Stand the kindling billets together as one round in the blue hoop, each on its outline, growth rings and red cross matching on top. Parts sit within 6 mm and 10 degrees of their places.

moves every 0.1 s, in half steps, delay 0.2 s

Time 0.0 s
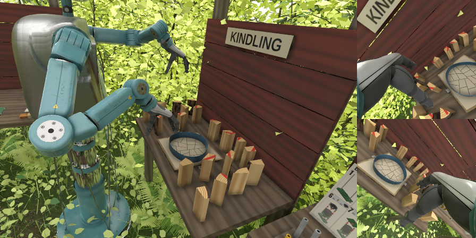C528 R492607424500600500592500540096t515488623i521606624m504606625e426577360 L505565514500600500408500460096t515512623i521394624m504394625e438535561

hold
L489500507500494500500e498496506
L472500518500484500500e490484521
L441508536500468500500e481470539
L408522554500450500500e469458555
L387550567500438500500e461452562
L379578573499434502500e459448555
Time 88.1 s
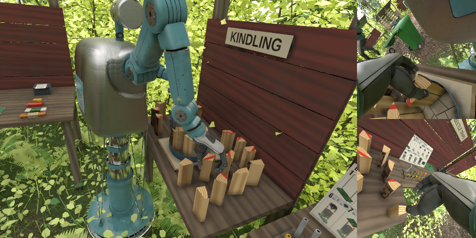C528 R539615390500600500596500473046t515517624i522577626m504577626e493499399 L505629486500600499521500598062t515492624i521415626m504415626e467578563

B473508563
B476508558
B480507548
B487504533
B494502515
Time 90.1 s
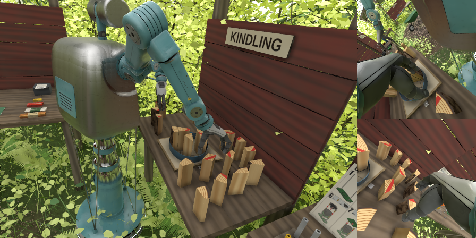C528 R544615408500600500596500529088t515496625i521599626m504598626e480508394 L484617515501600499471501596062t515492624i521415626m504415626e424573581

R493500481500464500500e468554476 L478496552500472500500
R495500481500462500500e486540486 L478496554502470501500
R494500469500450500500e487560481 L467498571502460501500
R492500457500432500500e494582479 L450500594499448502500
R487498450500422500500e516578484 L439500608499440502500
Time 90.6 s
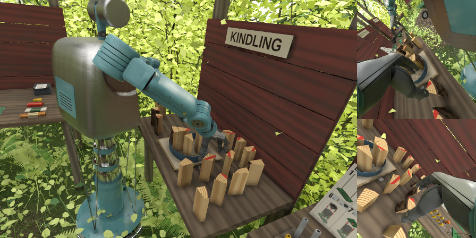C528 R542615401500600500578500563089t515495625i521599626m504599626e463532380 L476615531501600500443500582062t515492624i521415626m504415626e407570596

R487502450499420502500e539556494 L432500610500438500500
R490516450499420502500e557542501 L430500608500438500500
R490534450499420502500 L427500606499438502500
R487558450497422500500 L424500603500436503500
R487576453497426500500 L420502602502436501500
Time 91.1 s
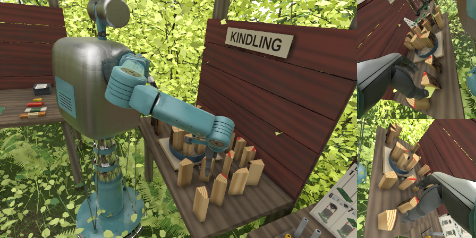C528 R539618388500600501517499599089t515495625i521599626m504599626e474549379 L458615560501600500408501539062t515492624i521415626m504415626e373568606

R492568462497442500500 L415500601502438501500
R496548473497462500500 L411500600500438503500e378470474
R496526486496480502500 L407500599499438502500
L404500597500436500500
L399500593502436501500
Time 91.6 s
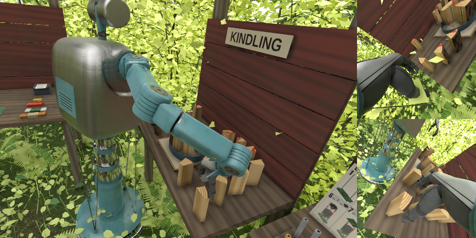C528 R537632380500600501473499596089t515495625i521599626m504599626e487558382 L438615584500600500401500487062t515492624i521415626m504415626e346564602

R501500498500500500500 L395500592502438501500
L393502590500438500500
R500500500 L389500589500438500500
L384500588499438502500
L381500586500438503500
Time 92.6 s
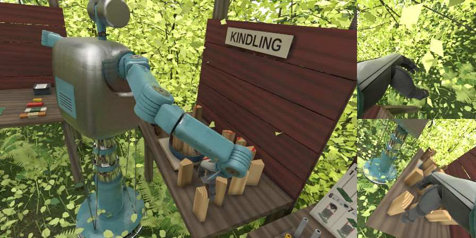C528 R537632379500600500472500596089t515495625i521599626m504599626e488558382 L377615632500600500473500404062t515492624i521415626m504415626e308547573

hold
hold
L500498500
hold
hold
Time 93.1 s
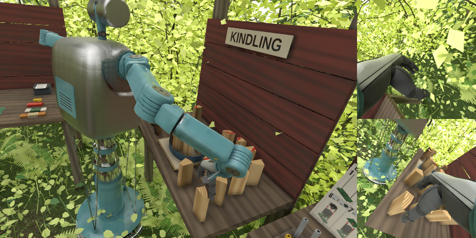C528 R537632379500600500472500596089t515495625i521599626m504599626e488558382 L373615634500600500480500402062t515492624i521415626m504415626e308547572

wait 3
L503502500
hold
L502500501
hold
hold
R500508500500498500500t500501500m500499500
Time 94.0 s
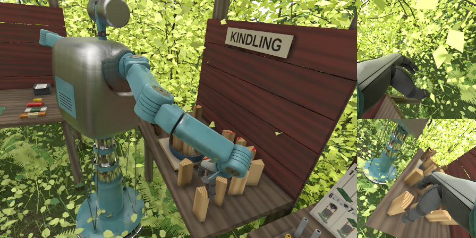C528 R537632379500600500472500596089t515495625i521599626m504599626e488558382 L373615634500600500480500402062t515492624i521415626m504415626e308547572

R501518498t500507500i500494500m500494500
R501532498498498499500t500511500i500489500m500489500
R500542500t500511500m500489500
R500538500t500510500i501491500m500488500
R500526500t500510500i500490500m500488500
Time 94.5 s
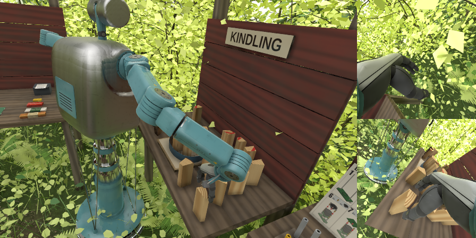C528 R537639379500600500471500596070t515504625i521590626m504590626e490562383 L373615634500600500480500402062t515492624i521415626m504415626e308547572

R500512500t500510500i500490500m500488500
Rt500509500i500490500m500487500
Rt500497500i500489500m500500499
Rt500505499i500498499m500498498
Rt500514498i500496499m500497498
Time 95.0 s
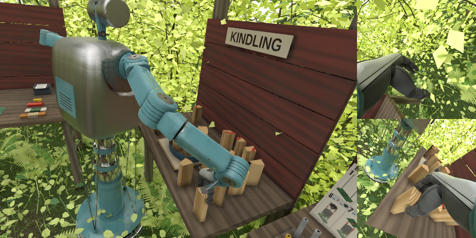C528 R537642379501600500471500596052t515511625i521578626m504577626e491564384 L373615634500600500480500402062t515492624i521415626m504415626e308547572

Rt501523497i500494498m500494499
R500500500t501519498i500491499
Rt501520497i500488498m500490498
R500498500t501519497m500490498
R500480503
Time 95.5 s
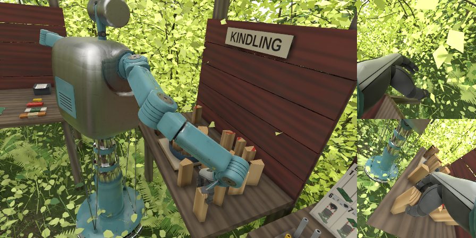C528 R537642379501600500471501596050t515514624i521579625m504579625e491564384 L373615634500600500480500402062t515492624i521415626m504415626e308547572

R501454508500498500500
R499418533500490500500
R499388564502482501500e473426485
R499374595502474501500e476424491
R499376619502466501500e488440498
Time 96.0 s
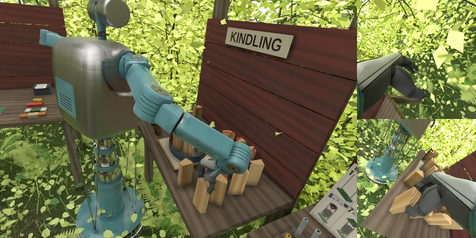C528 R537626386501600500464501593050t516513624i521578625m504578625e486553381 L373615634500600500480500402062t515492624i521415626m504415626e308547572

R499396629502464501500
R499424632502464501500
R499460632502464501500
R499486632502462501500
R500498631502462501500
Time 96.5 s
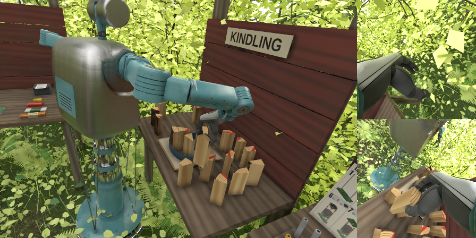C528 R536603419500600499437501577050t516513624i521578625m504578625e489544383 L373615634500600500480500402062t515492624i521415626m504415626e308547572

R500500631502464501500
R499500632503464500500
R497500631503464500500
R499500629502464501500
R499500629502464501500
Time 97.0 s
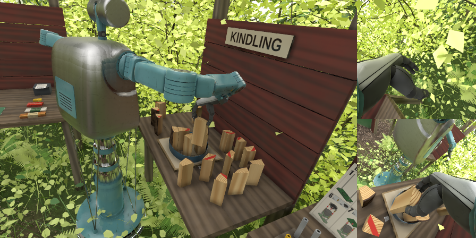C528 R536602454500600499414500551050t516513624i521578625m504578625e511547395 L373615634500600500480500402062t515492624i521415626m504415626e308547572

R499500629503464500500
R497498631501464498500
R497498631500464500500
R499500629502464501500e555516637
R500506612503468500500e536512622
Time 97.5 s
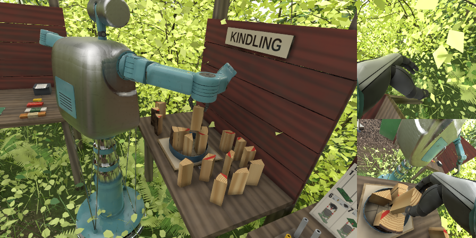C528 R536602489499600499402500520049t516514624i521577625m504578625e533555424 L373615634500600500480500402062t515492624i521415626m504415626e308547572

R498516590501476498500e520512600
R498542553500486500500
R499566523501494498500
R501582506501498498500
R499582502
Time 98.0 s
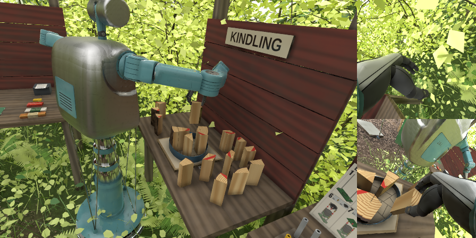C528 R536611509499600500400499501049t516514624i521577625m504578625e538560447 L373615634500600500480500402062t515492624i521415626m504415626e308547572

R500564500
R500540500
R500518500
R498506499
hold
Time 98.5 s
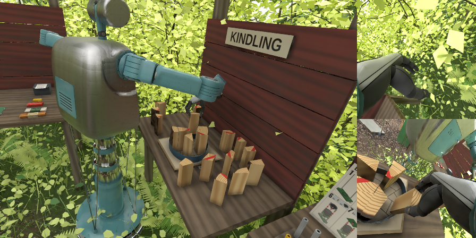C528 R535626509499600500400499501049t516514624i521577625m504578625e537566448 L373615634500600500480500402062t515492624i521415626m504415626e308547572

hold
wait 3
R500500497503500500500
R498502493507502501500
R498502490510502501500
R496504492510502501500
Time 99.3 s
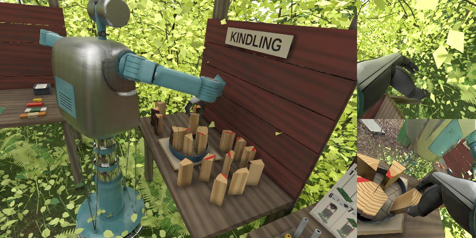C528 R535626509500600501400500501049t516514624i521577625m504578625e537566447 L373615634500600500480500402062t515492624i521415626m504415626e308547572

R497514495
R498524499
R500532500
R500534500e501506508
R500534503
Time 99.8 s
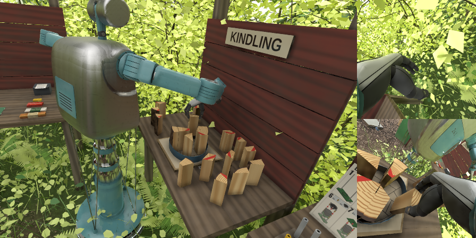C528 R535630507499600507400499502049t516514624i521577625m504578625e536567443 L373615634500600500480500402062t515492624i521415626m504415626e308547572

R500530503
R499524502
R500516500
hold
hold
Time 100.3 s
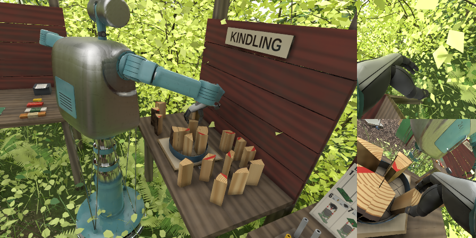C528 R535637508499600507400499502049t516514624i521577625m504578625e536569445 L373615634500600500480500402062t515492624i521415626m504415626e308547572

hold
Rt500514498i499492499m501493498
R500500500t500505500i500497500m500497500
Rt500499500i500501500m500501500
R502496501t500499500m500502500 L500500500
R502488501t500499500i500502500m500502500
R500478500t500498500i500502500m500502500
R498466499t500495500i500507500m500506500
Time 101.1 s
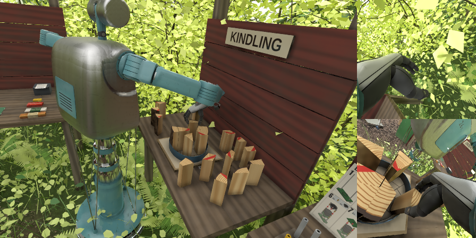C528 R535637508499600507400499502053t515512624i521579625m504579625e536569445 L373615634500600500480500402062t515492624i521415626m504415626e308547572

R497462500500502500500t500490500i500511500m500511500
R487472510500512500500t500490500i500512500m500512500
R471486522499528502500
R448496540497550500500
R429500553497568500500
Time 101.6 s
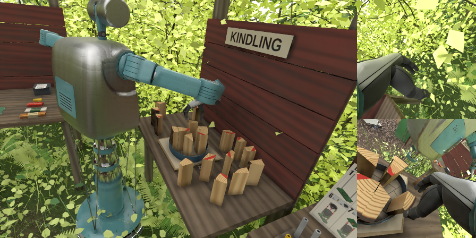C528 R533630509500600507400499508074t515502625i522591625m504591626e536567442 L373615634500600500480500402062t515492624i521415626m504415626e308547572

R417500561497578500500e498494480
R416500563499580502500e499494492
R422500560500574500500e502496501
R429500553502568501500
R432500550500562503500
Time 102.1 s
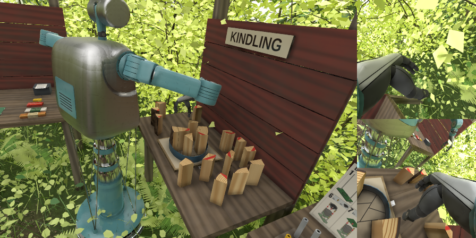C528 R514630523503600502425501566079t515500624i522593625m504593625e536566440 L373615634500600500480500402062t515492624i521415626m504415626e308547572

R432500550500562503500e496540536
R432500550500564503500e486572545
R430502556500570503500e476588566
R423506561502578501500
R419508565502582501500
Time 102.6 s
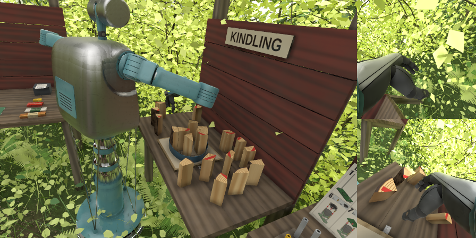C528 R496630537502600499474501596079t515500624i521593625m504593625e534579452 L373615634500600500480500402062t515492624i521415626m504415626e308547572

R420512564503580503500
R436514551502566501500
R455512532500544500500
R476508516501524498500
R492504506
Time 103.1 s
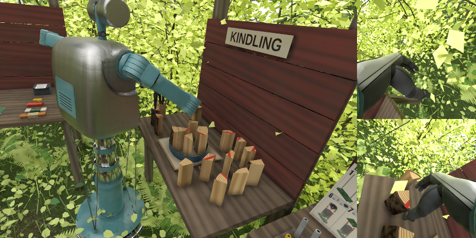C528 R476632552500600500538500592079t515500624i521593625m504593625e518598479 L373615634500600500480500402062t515492624i521415626m504415626e308547572

hold
hold
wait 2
R500508500499500502500t500501500i500498500m500499500
R500516500t500506500i500493500m500493500
R500526500t500512500i500487500m500488500
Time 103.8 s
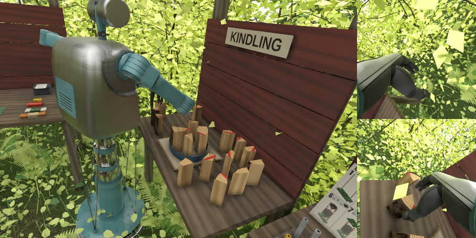C528 R475633553500600500544500590079t515500624i521593625m504593625e516599481 L373615634500600500480500402062t515492624i521415626m504415626e308547572

R500532500t500512500i500488500m500488500e499504494
R500528500t500511500i500488500m500488500
R500520500t500510500i500488500m500488500
R500510500t500510500i500488500m500488500
R500504500t500510500i500489500m500488500
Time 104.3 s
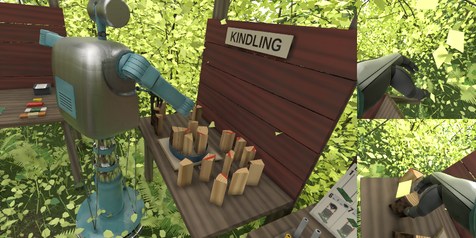C528 R475640553500600500544500590050t516513625i521577625m504578626e516600479 L373615634500600500480500402062t515492624i521415626m504415626e308547572

Rt500499500i499500500m500500499
Rt500506499i499497499m500499499
Rt501514497i499493498m500498498
Rt501519496i499489497m500495498
R500496500t501517496
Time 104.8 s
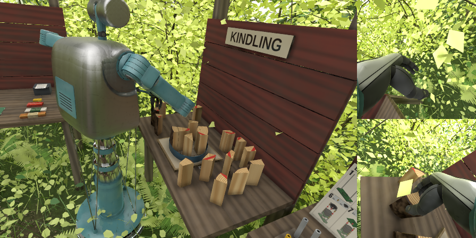C528 R475641553500600500544500590038t516518625i521571626m504572625e515600479 L373615634500600500480500402062t515492624i521415626m504415626e308547572

R500478500t501518496i499486497m501491498
R499452502500498500500
R500414500
R509384495500496500500
R532370477500486500500e543436505
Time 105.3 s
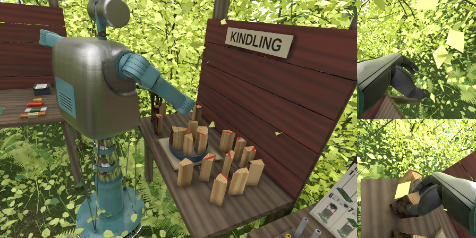C528 R475631553500600500544500590036t516519624i521569626m503571626e517598481 L373615634500600500480500402062t515492624i521415626m504415626e308547572

R557372457498474499500
R585398433498462499500
R602430416499452502500
R607464407499448502500
R602486403500446500500
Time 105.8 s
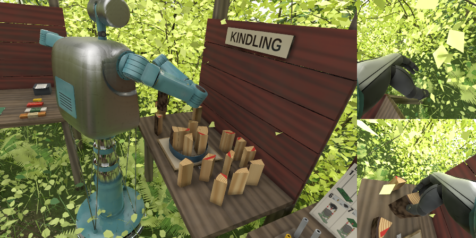C528 R488604542500600500523500597036t516519624i521569626m503571626e529584474 L373615634500600500480500402062t515492624i521415626m504415626e308547572

R598498402500446500500
R593500401500446500500
R588500399500448500500
R583498395500448500500
R577498395500446500500t500519496
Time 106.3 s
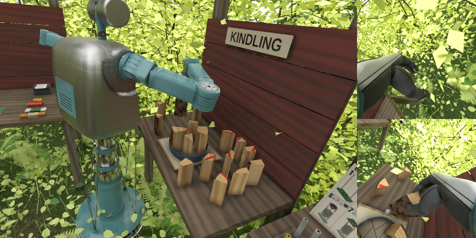C528 R514601516500600500474500597036t516519624i521569626m503571626e532566427 L373615634500600500480500402062t515492624i521415626m504415626e308547572

R571498393500446500500
R567500389497446500500
R561502387497446500500
R552504387497446500500
R545502394497450500500
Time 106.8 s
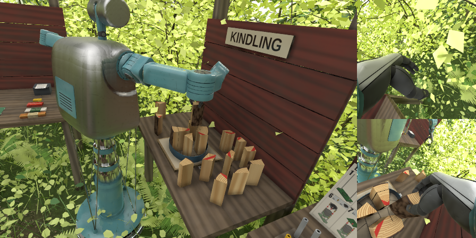C528 R534601488500600500433500574036t515519624i521569626m503571626e524550409 L373615634500600500480500402062t515492624i521415626m504415626e308547572

R531502419497462500500
R518504447497474500500
R506504474497486500500
hold
hold
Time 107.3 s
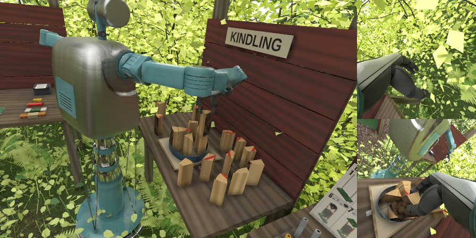C528 R543601467500600501412500548036t515519624i521569626m503571626e521546406 L373615634500600500480500402062t515492624i521415626m504415626e308547572

hold
hold
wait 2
R500500497
R499502494502500501500
R498504493502502501500
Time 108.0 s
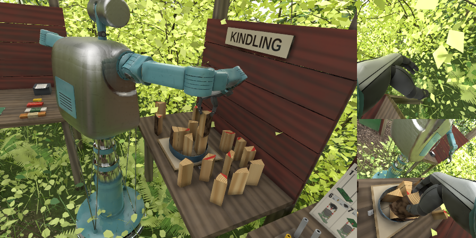C528 R543601467500600500412500547036t515519624i521569626m503571626e522546406 L373615634500600500480500402062t515492624i521415626m504415626e308547572

R497506495502502501500
R497512497
R498522499
R498536499
R500548500
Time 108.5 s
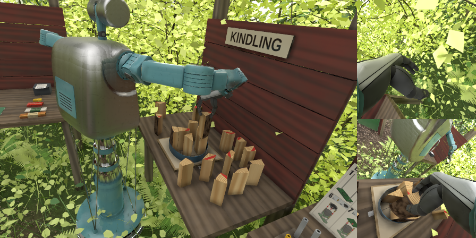C528 R543604465499600501412499548036t515519624i521569626m503571626e521545405 L373615634500600500480500402062t515492624i521415626m504415626e308547572

R500558500
R499564502500498500500
R499566502
R499566502
R497566500
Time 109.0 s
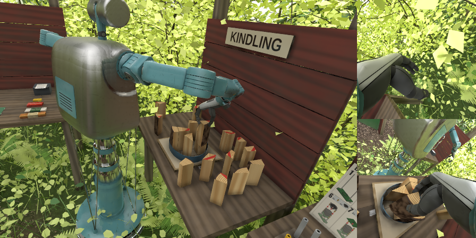C528 R542617465499600501412499547036t515519624i521569626m503571626e522548407 L373615634500600500480500402062t515492624i521415626m504415626e308547572

R500564500501498498500
R503552500
R504536501500498500500
R503522500
R500514500
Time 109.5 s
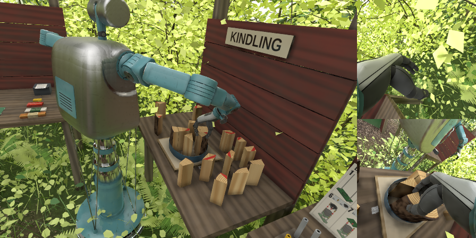C528 R543634466499600501411499546036t515519624i521569626m503571626e525556410 L373615634500600500480500402062t515492624i521415626m504415626e308547572

hold
R500502500
Ri499492497m501489496
hold
R500500500t501514498i499496499m501491497
